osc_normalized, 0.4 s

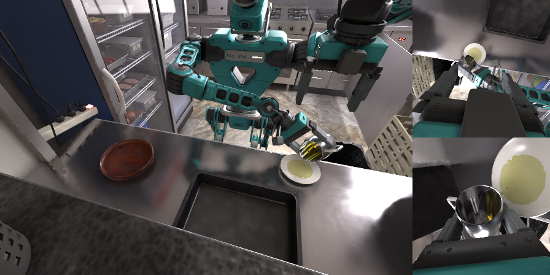R 375 290 945, 12 84 -53, -4 -53 -84, 75. L 472 228 1168, 0 0 -100, 0 -100 0, 94. Camera 894 96 1397, -70 -24 -67, -29 96 -3

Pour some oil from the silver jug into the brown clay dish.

[-0.010, 0.003, 0.010, -0.093, -0.135, -0.001, -0.19, 0.000, 0.000, 0.000, 0.000, 0.000, 0.000, -1.00]
